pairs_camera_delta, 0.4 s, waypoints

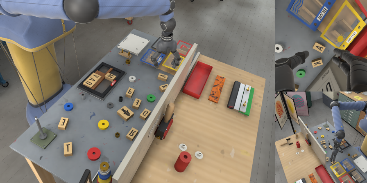R 160 -156 1291, 4 67 74, 99 -11 4, 76, tips 0 -50 177, 15 48 178, -15 48 178. Base. Camera 938, 11 -67 -73

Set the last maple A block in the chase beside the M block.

position x=-3 y=+25 z=+28 rotation rx=-1.0 ry=+9.2 rz=+20.9 grip=+1 thumb thumb_x=+0 thumb_y=-1 thumb_z=+0 index index_x=+0 index_y=+0 index_z=+0 middle middle_x=+0 middle_y=+1 middle_z=+0 | base forward=+0 left=+0 turn_left=+0.0
